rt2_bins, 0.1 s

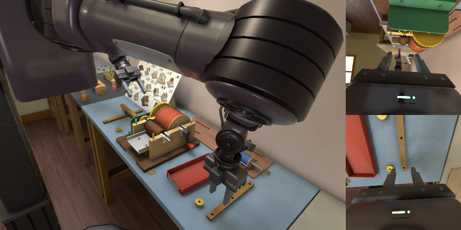R 338 -381 946, 0 0 -100, 0 -100 0, 41. L 371 139 1074, -1 -82 -57, 100 -1 0, 60. Base. Camera -41 -610 1444, 55 67 -49, 78 -62 4

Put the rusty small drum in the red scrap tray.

0 128 131 146 129 129 128 68 128 128 128 128 128 128 115 128 128 128
